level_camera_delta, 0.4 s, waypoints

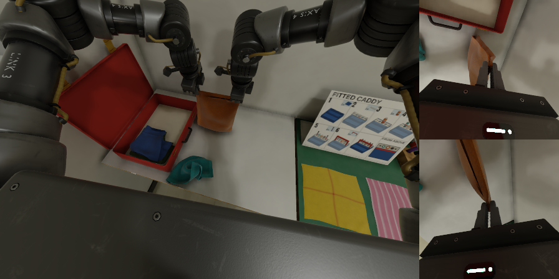R 119 421 467, 10 94 33, 26 -35 90, 7. L -57 420 518, 10 94 34, 26 -35 90, 7. Base. Head 10 58. Camera 1498, 0 85 53, 100 0 0

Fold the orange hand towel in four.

R491541468496499501499 L491541468496500501498 B500500500
